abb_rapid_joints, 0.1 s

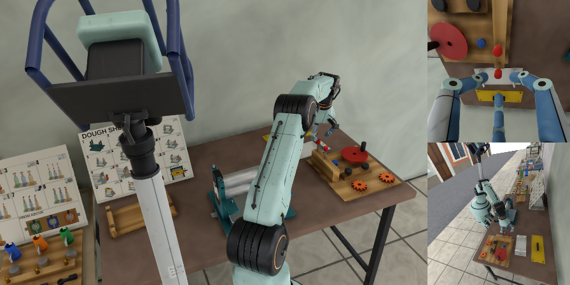R joints 46 48 53 12 63 -111, 485 -487 168, 17 -7 -98, 48 88 2, 44, tips 0 -30 146, 26 15 147, -26 15 146. Torso joints 251. Base. Camera -534 196 978, 80 -19 -57, -29 -95 -10
MoveAbsJ [46.3,48.1,53.0,12.1,63.3,-111.1], vmax, fine, tool0;
g_MoveTo 44.2;
Set_thumb [0.0,-29.9,146.4];
Set_index [26.1,15.0,146.7];
Set_middle [-26.1,15.3,146.4];
Set_torso [251.4];
Set_base [0.0,0.0,0.0];

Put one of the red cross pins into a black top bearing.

MoveAbsJ [46.2,49.3,53.4,12.2,61.6,-111.4], vmax, fine, tool0;
g_MoveTo 37.6;
Set_thumb [0.0,-27.1,146.4];
Set_index [22.7,13.1,146.2];
Set_middle [-23.8,14.2,146.3];
